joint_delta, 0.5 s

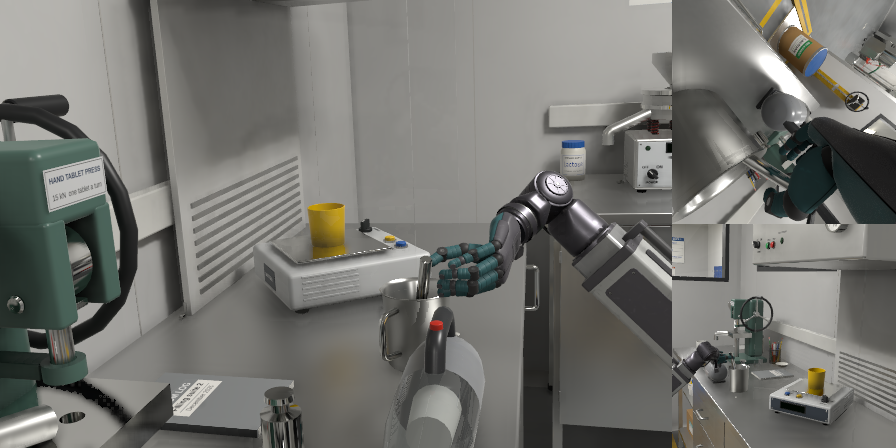R joints 60 132 12 63 -90 -148, 445 -309 1004, 90 -42 -13, 35 85 -39, 49, tips 15 15 122, 21 78 123, 4 80 123, -12 79 119, -28 81 107. Torso joints 254. Camera 1062 494 1315, -48 -85 -22, -86 50 -6

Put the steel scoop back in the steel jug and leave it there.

R495495503497506497494t500503500i500495500m500496500r500497500l500497501
